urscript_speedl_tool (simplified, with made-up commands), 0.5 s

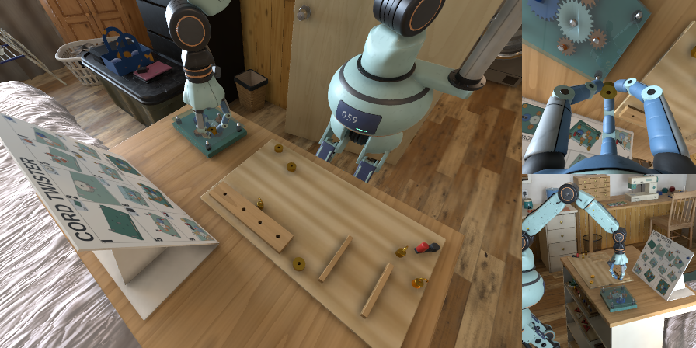R -138 411 489, 0 100 0, 73 0 -68, 19, tips 0 -18 147, 16 9 146, -14 8 146. Base. Camera 1306, -1 78 63, 100 2 0

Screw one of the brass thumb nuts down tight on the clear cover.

speedl(in_tool([-0.022, -0.036, 0.031, -0.01, 0.00, -0.59]), a=5)
rq_move(247)
set_thumb([0.000, 0.000, 0.000])
set_index([0.000, 0.000, 0.000])
set_middle([0.000, 0.000, 0.000])
set_base([0.000, 0.000, 0.000])
